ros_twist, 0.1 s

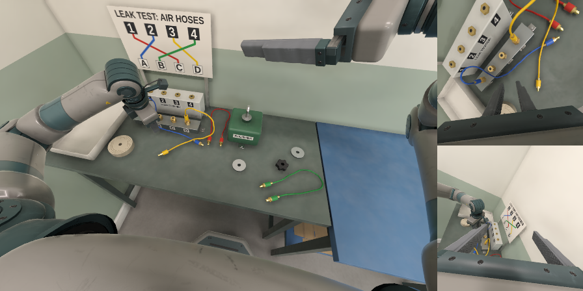R 473 -4 1295, 52 81 -29, 83 -38 41, 128. L 500 350 919, 27 17 -95, -58 -76 -30, 34. Camera 126 15 1397, 56 12 -82, 20 -98 0

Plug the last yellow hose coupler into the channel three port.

right_twist: {linear: {x: -0.003, y: -0.002, z: 0.001}, angular: {x: 0.00, y: 0.00, z: 0.00}}
right_gripper: {position: 0.128}
left_twist: {linear: {x: -0.035, y: -0.090, z: -0.012}, angular: {x: 0.21, y: 0.72, z: -0.11}}
left_gripper: {position: 0.034}
